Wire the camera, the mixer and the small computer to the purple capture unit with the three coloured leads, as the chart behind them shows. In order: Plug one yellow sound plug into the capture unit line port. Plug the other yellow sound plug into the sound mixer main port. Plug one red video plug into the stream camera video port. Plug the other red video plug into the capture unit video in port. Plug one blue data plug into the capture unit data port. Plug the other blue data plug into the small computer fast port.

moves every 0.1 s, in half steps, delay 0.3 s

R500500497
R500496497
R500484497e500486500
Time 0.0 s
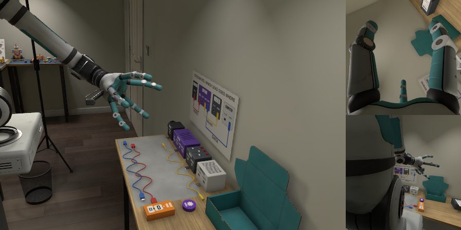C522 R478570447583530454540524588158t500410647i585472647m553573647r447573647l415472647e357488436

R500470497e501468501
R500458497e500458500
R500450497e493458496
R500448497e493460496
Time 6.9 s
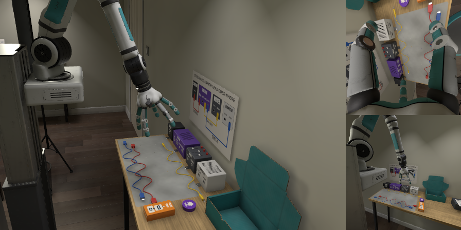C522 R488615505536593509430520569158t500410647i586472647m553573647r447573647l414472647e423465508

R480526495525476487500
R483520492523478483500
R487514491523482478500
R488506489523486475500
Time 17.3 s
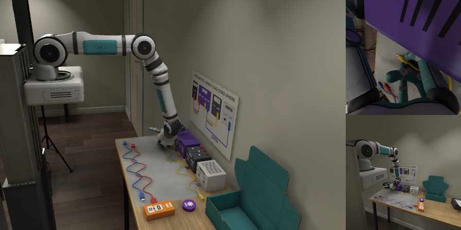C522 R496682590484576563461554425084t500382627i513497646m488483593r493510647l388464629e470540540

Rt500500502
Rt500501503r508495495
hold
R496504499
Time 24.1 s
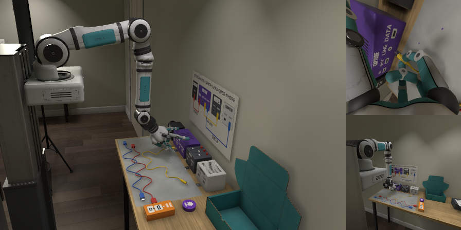C522 R505676570558579522420550532087t500377624i510495643m488483593r492505644l388464629e463525553

hold
R507496501500498500500
R516496503501496499500
R519496503
R514498502
R506498503
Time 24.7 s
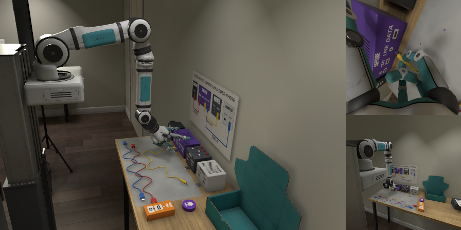C522 R507676571558578523419550531087t500377624i510495643m488483593r492505644l388464629e463525552

R500500500
R500498497
R501494496
R503496497
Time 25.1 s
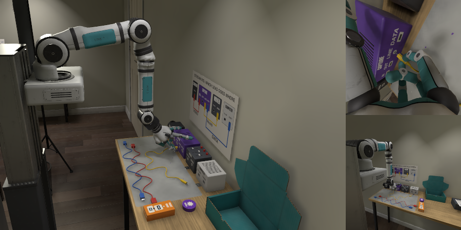C522 R509676571558578523419550531087t500377624i510495643m488483593r492505644l388464629e463526552

R503498500
hold
R501498499
R501498499
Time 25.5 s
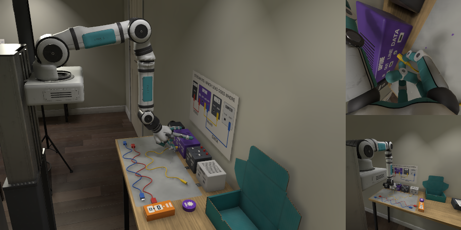C522 R510676571558578523419550531087t500377624i510496643m488483593r492506644l388464629e463525552

hold
hold
R501496499
hold
R504496498
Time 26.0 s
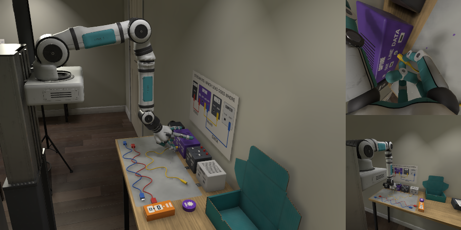C522 R510676571558578523419550531087t500377624i511496643m488483593r492506645l388464629e463525552

R506496500
R507494501
R507494501500500500500
R507498501
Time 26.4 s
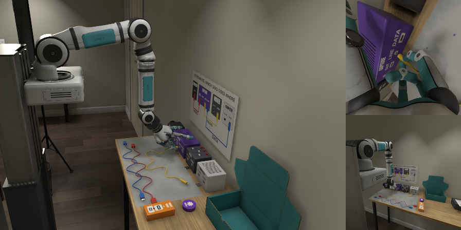C522 R510675572558578523419550531087t500377624i511496643m488483593r493507645l388464629e463525552

R507500501
R507498501
R506494500
hold
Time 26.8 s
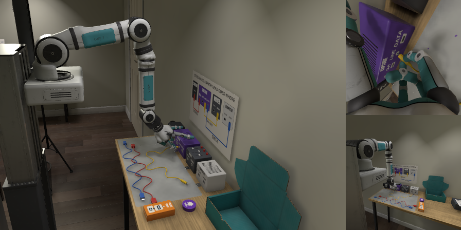C522 R511675572557579523419550531086t500377624i511498643m488483593r494507644l388464629e463525552

R506496500
hold
hold
hold
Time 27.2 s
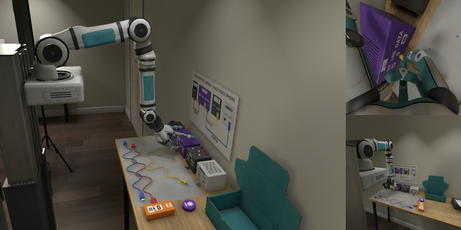C522 R511675572557579523419550531086t500377624i511498643m488483593r495507644l388464629e463525552

R506496500
R506494500
hold
R506496500
R506494500
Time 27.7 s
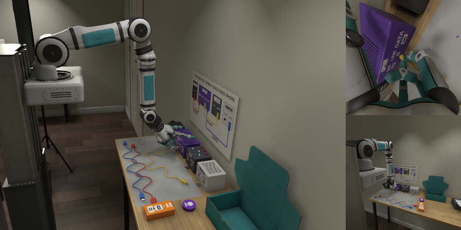C522 R512675572557579523419550531086t500377624i511498643m488483593r494507644l388464629e463524551

hold
R506498500
hold
R506496500
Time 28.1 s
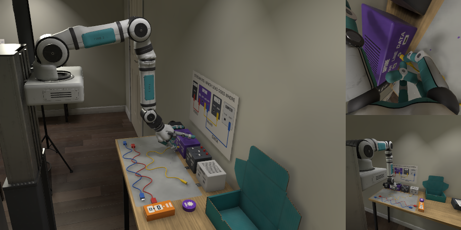C522 R512674572557579523419550531086t500377624i511498643m488483593r494507644l388464629e463524551

R506494500
hold
hold
hold
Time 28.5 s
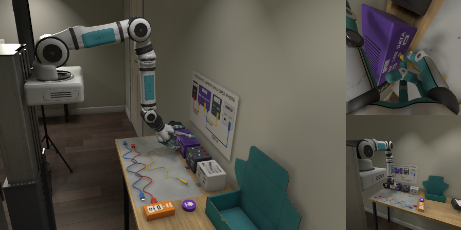C522 R512674572557579523419550530086t500377624i511498643m488483593r495507644l388464629e463524551

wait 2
Ri508498500r495507500
hold
Ri508497500
R499500499i508496501r494507501
Ri502498503r497503502
Ri498499502r499501502
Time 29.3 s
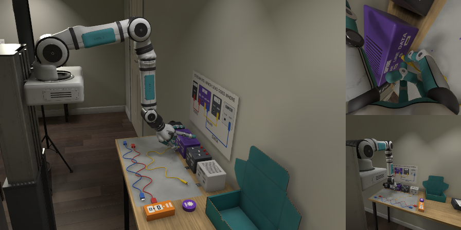C522 R513674572557579523419550531090t500377624i516497642m488483593r492512644l388464629e463524551

Ri496500502
Rt500499499i497500502r501499501
hold
hold
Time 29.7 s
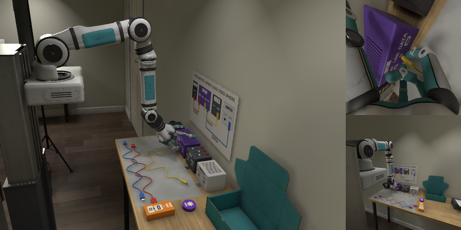C522 R513674573557578523419550531094t500377624i519495645m488483593r488516646l388464629e463524551

Rt500501500
hold
R497498497t500500499
R487502494501508499500t500496496
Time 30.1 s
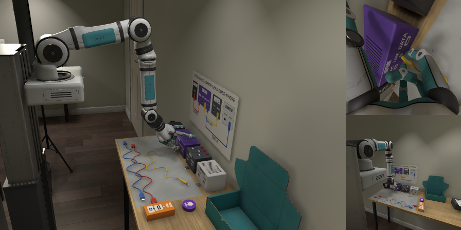C522 R513674573557579523419550531093t500376624i517495647m488483593r489515647l388464629e463524551

R477508490501514496500
R475510489501516496500
R478506488503514497500
R485502492
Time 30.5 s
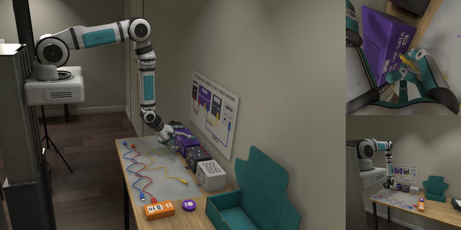C522 R510676571560577520422551536092t500378625i517495647m488483593r489515647l388464629e462525553

R496500496
hold
hold
Ri492502500r505494500
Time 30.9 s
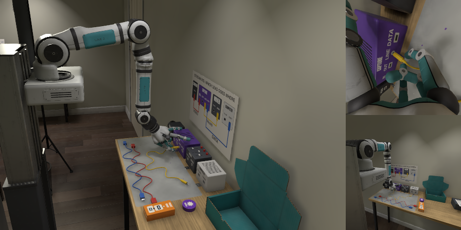C522 R508676570562577518424552540092t500378625i517495647m488483593r489515647l388464629e462527555

Ri484505491r510487491
Ri484505491r510487491
Ri485505490r509487490
Ri486506489r510488489
Ri486507489
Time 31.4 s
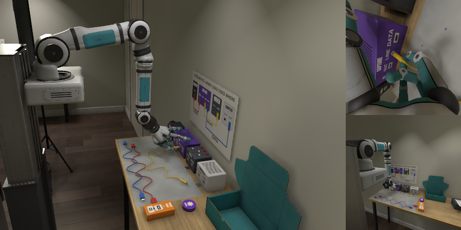C522 R508676571562577518424552540086t500378625i508496643m488483593r493507643l388464629e462527555

hold
hold
hold
hold
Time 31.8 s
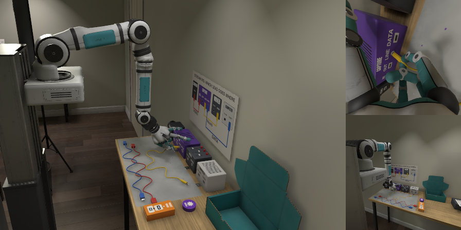C522 R508676571562577518424552540086t500377625i507496643m488483593r493506643l388464629e462527555

hold
hold
R500496497
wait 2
R507494501
R517492505
R522492506
R525494509
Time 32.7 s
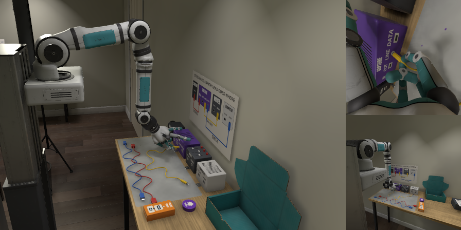C522 R508676570562577518424552540086t500377625i507496643m488483593r493507643l388464629e462527555

R526492510
R526486510500500497500
R527490509
R530496506
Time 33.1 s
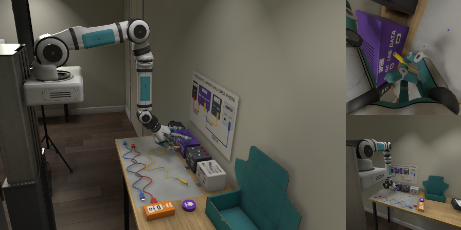C522 R510676571561577517424551540087t500377625i510501643m488483593r497511643l388464629e462526555

R530494506
R529490510
hold
R520494507
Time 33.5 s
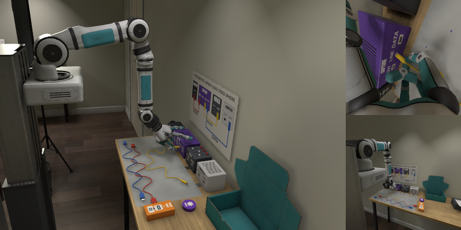C522 R511675571561578517424551540089t500377625i512503643m488483593r499513643l388464629e462526555

R510498504
R500500500
R491502495
R485504492
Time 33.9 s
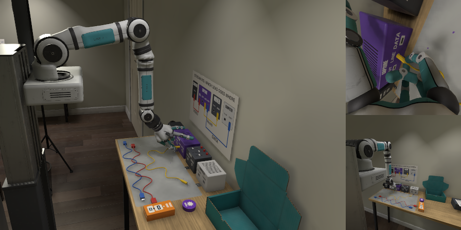C522 R511675571561578517424551540088t500377625i512502643m488483593r498513643l388464629e462526555

R487502494
Ri486507490r510488490
Rr512490490
hold
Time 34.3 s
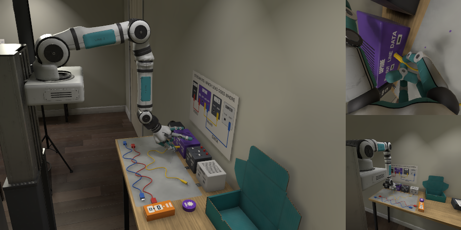C522 R510676571562577517425552540086t500377625i508497643m488483593r494507642l388464629e462527555

Ri503499499r499502499
Ri508497500r495506500
Rr495506500
Ri508497501r495506500
Ri503500503r498503503
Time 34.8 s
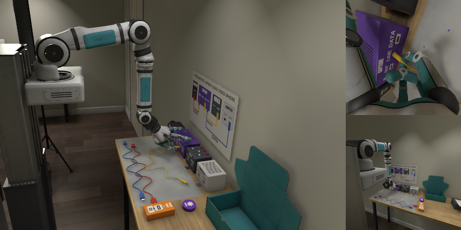C522 R509676571562577517425552540087t500377624i509496643m488483593r493508642l388464629e462527555

Ri499502502r502498502
Ri496503501r505496501
Ri498502502r504497501
Rr502500502
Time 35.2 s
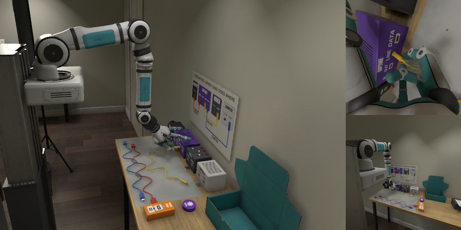C522 R509676571562577517425552540092t500377624i516493644m488483593r488514644l388464629e462527555

hold
Ri499500500r500500501
hold
hold
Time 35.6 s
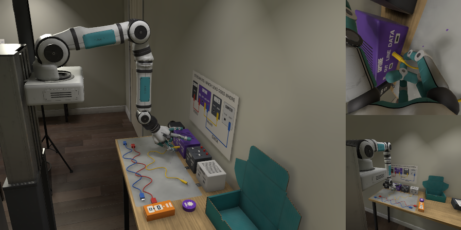C522 R509676571562577517425552540089t500377624i514496647m488483593r492512646l388464629e462527555

R493482496
R487468491500502500500
R486464477500510497500
R488468462500520497500
R495482452498530496500
R503496449498534496500
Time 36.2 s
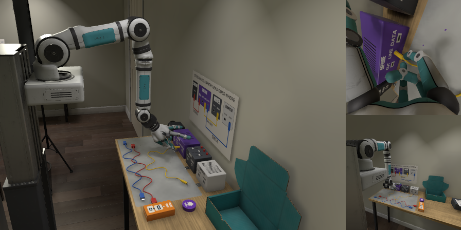C522 R507672569562576516425552541089t500377624i513496647m488483593r492511646l388464629e461522555

R504504447498536496500
R506506446497536494500
R506506446497536494500
R507504447500536494500
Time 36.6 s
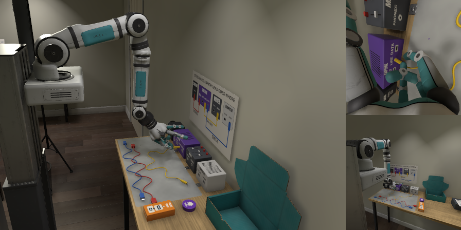C522 R507669557567575499440555558089t500377624i513496647m488483593r492511646l388464629e460521555

R507504447498536496500
R506504446497536494500
R507504447497536494500
R507504447498536496500
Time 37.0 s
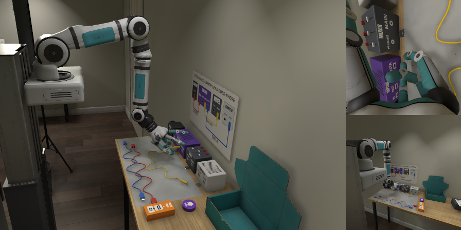C522 R508671547567572482457557570089t500377624i513496647m488483593r492511646l388464629e461524555

R507504447498536496500
R507504447497536494500
R509504449497536494500
R509504449498534496500
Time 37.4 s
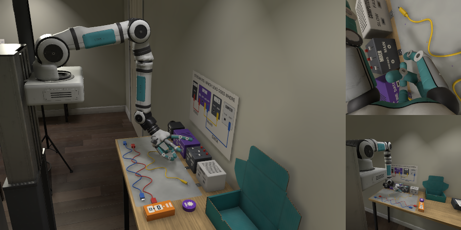C522 R510672534561569461482559579089t500377624i513496647m488483593r492511646l388464629e463527553

R506504454498530496500
R504502463498524496500
R502500474500516497500
R500500482499512499500
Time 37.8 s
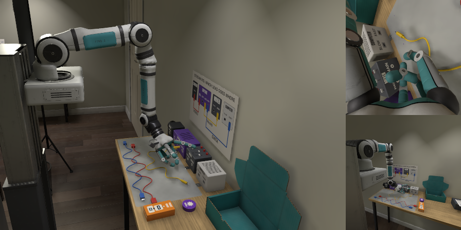C522 R511673524552567447503561580090t500377624i513496647m488483593r492511646l388464629e465531550

R501500487499508499500
R501498490500504500500
R501498493500504500500
R500498494
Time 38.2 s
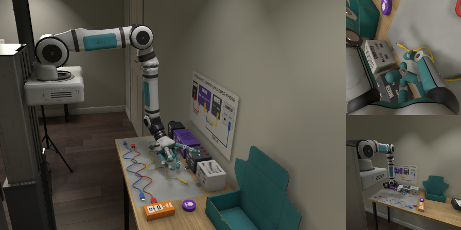C522 R511673519547565441513561578090t500376624i513496647m488483593r492511646l388464629e466532549

hold
hold
hold
hold
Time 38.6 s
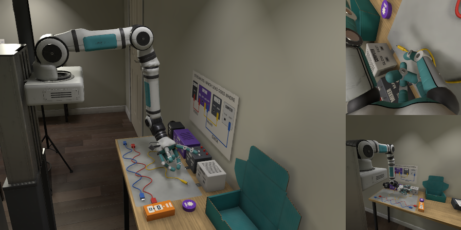C522 R512673517545565440515561578090t500376624i513496647m488483593r492511646l388464629e466532548

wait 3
R498500496
hold
R499500499
hold
hold
R508504485503494500500
R518510474504488501500
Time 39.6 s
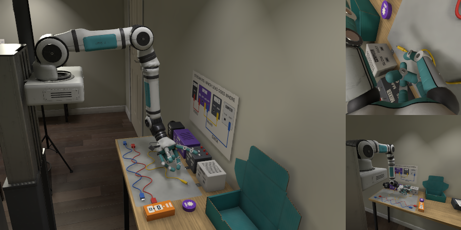C522 R512674517545565440515561578090t500376624i513496647m488483593r492511646l388464629e466532548

R525514463504484504500
R529516459504480504500
R525516463503482503500
R520518472503486503500
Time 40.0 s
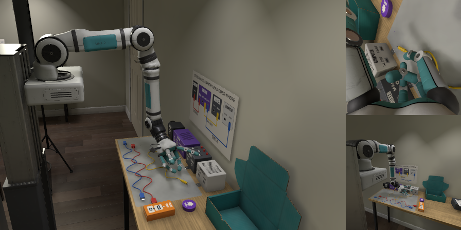C522 R515676513549567445508560580090t500376624i513496647m488483593r492511646l388464629e468533542

R510518482504490501500
R504516490
R501514496500498500500
R499514499
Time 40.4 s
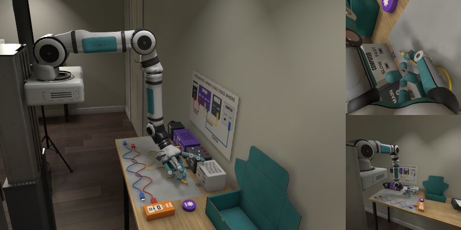C522 R520680507553570452498558582090t500376624i513496647m488483593r492511646l388464629e471536534

hold
Ri501501501l501500501
Ri503503502r501503502l503501502
Ri504504502r501505502l504501503
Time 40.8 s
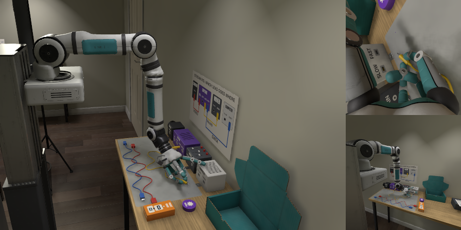C522 R520683507554570452497558581089t500376624i512494646m488483593r491510646l387463629e471538533

Ri492507497r508494498l504502503
Ri485507490r511487490l504502503
Rr510488490l503501502
Ri488506491l502501502
Rr510492492l500502501
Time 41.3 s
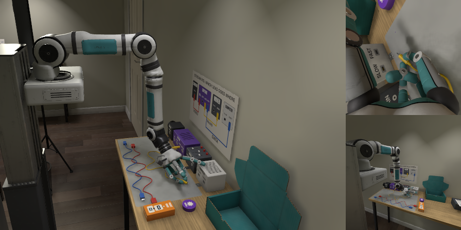C522 R520683507554569452497558581088t500376623i511496647m488483593r493509647l389464630e471538533

Ri490508493l499502500
Rr511493493
hold
hold
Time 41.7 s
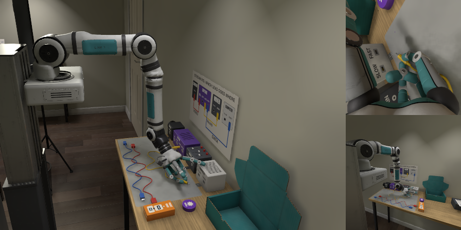C522 R520683507554569452498558582088t500376623i509495645m488483593r492507645l388463629e471539533

hold
R499482499
R499464499
R501462499l501499500
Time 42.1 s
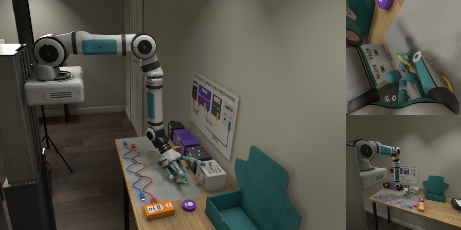C522 R520683507554570452498558582088t500376623i509495645m488483593r492508646l387464629e471539533

R499472499
R499484499
hold
hold
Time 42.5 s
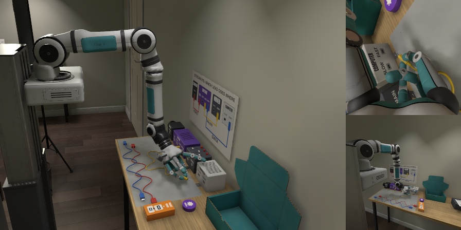C522 R520676507554570452497558582088t500376623i510495645m488483593r493508646l389464630e471532533

Rt500503503i490505494r508491494
Rt500499500i485506490r510487490
hold
Ri486508490r511489490
hold
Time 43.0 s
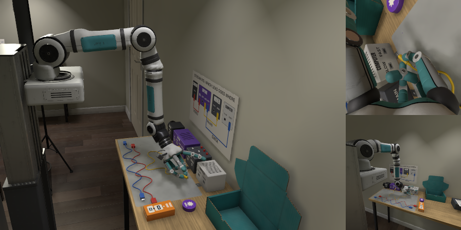C522 R520676507553570452497558581087t500377625i509494645m488483593r492508646l390464630e471531533

hold
hold
hold
hold
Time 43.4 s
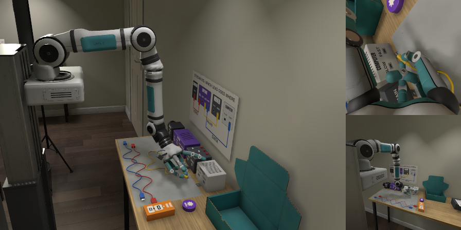C522 R520676507553570452497558581088t500376623i508494645m488483593r491506645l390464630e471531533

R496498504500490500500
R493496510500480500500
R491496513500472500500
R489496515501468501500
R490496518501466501500
R491496519501464501500
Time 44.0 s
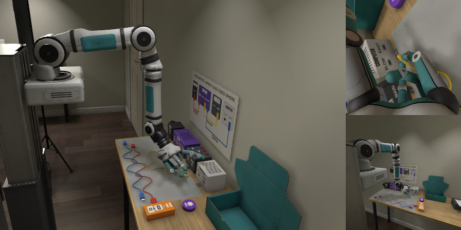C522 R519675510560570461484558580088t500376623i508494645m488483593r491506645l390464630e471530532

R491496519500462500500
R490496518500464500500
R490498518501464501500
R490498518501464501500
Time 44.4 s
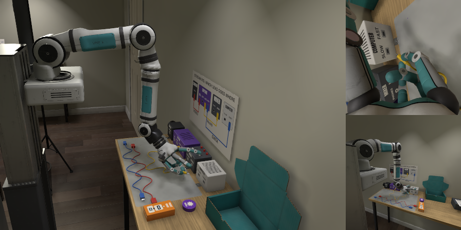C522 R518675515568571479462558572088t500376623i508494645m488483593r491506645l390464630e471529528

R491496519501464501500
R490496518501464501500
R491496519501464501500
R492496517501466501500
